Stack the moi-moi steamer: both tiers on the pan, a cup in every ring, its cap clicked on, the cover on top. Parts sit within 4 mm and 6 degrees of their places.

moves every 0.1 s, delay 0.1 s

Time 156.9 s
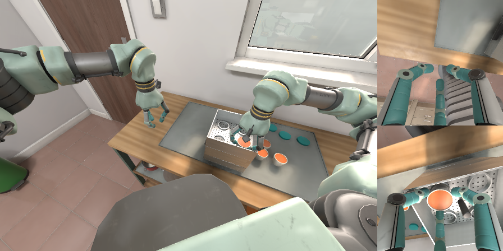C546 R555602325500600500461499592053t500466646i530517646m470517646e622553306 L466590345500600499595500530031t500523646i521488647m480488646e411526301

Rt500496500i504502500m497502500
Rt500497500
Rt500497500
R499489499i501501500m499501500
R499473499500500499500
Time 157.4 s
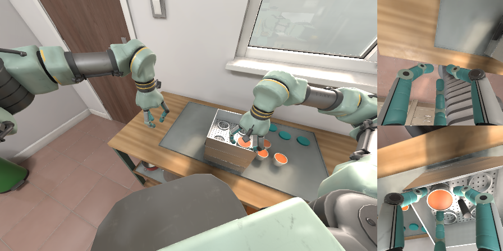C546 R555602325500600500462500592061t500462646i534519646m467519647e622552306 L466591345500600499595500530031t500523646i521488647m480488646e411526301

R503457500500502499500t500496500i502502500m497502500
R509448501500507499500
R520455505500513500500t500498500
R534471508499518500500
R545490512499521500500
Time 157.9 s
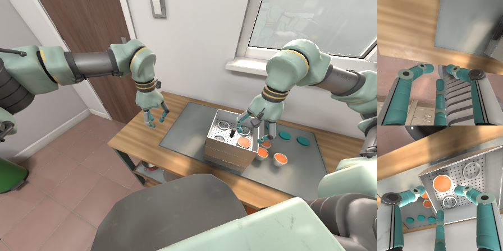C546 R561584327500600500473500596067t500458646i535521646m464521647e624546303 L466591345500600499595500530031t500523646i521488647m480488646e411526301

R551504514500522500500
R552511515500523499500
R552514514501523499500
R551516514500523499500
R551517514501524499500
